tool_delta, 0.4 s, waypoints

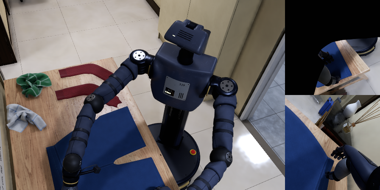R -225 1195 421, -25 97 -5, 20 0 -98, 56, tips 15 11 124, 21 82 125, 4 82 125, -12 83 122, -27 85 109. L 177 1203 463, 0 100 0, 42 0 -91, 56, tips 15 -12 124, 21 -82 125, 4 -82 125, -12 -83 122, -27 -84 109. Base. Camera 2046, 5 74 67, 100 -6 0

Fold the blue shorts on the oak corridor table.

R498501503500500499499t500500500i500500500m500501500r500500500l500500500 L499497503500500505500t500501500i500500500m500501500r500500500l500499500 B500500500
